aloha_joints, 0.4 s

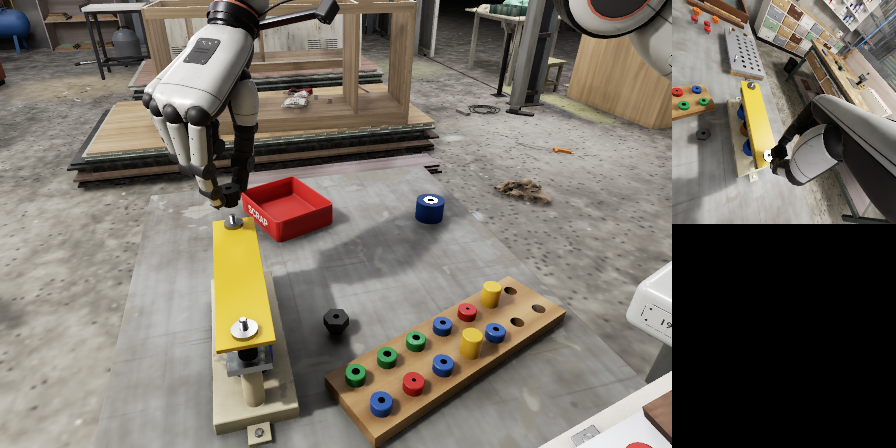R joints 48 51 41 7 97 -110, 645 -446 1026, 0 0 -100, 88 48 0, 14, tips 22 39 176, 22 84 179, 9 64 89, -15 60 80, -31 59 72. Torso joints 477. Base. Camera 815 68 1284, -48 -71 -52, -83 56 -1
[0.836, 0.888, 0.711, 0.125, 1.685, -1.918, 0.10, 0.022, 0.039, 0.176, 0.022, 0.084, 0.179, 0.009, 0.064, 0.089, -0.015, 0.060, 0.080, -0.031, 0.059, 0.072, 0.477, 0.000, 0.000, 0.000]

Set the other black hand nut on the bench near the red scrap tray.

[0.839, 0.889, 0.697, 0.118, 1.697, -1.909, 0.00, 0.022, 0.051, 0.173, 0.024, 0.070, 0.174, 0.009, 0.064, 0.089, -0.015, 0.060, 0.080, -0.030, 0.059, 0.072, 0.477, 0.000, 0.000, 0.000]
